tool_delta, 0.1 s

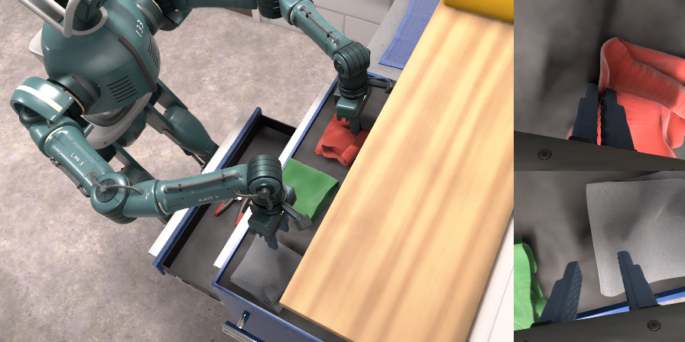R -68 976 408, 3 99 -15, -49 -11 -86, 37. L 126 1011 697, 8 98 -16, -44 -11 -89, 5. Base. Camera 1417, -10 86 50, 99 12 0

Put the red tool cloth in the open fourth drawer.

R500500501 L500502495500500501495 B500500500
